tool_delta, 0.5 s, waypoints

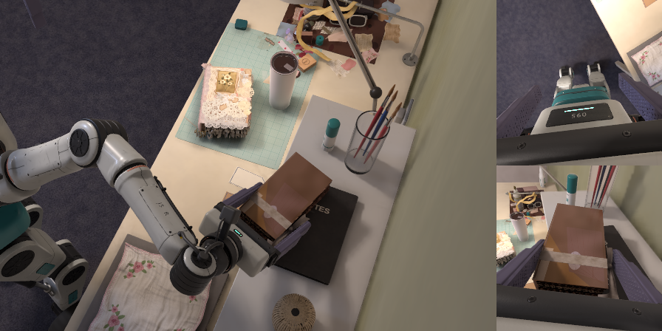R 89 1068 470, 58 50 64, 74 0 -67, 107. L -445 982 891, 0 100 0, 69 0 -73, 128. Camera 1621, 2 88 47, 100 -3 0

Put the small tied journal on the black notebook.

R486508510499500500490 L500500500
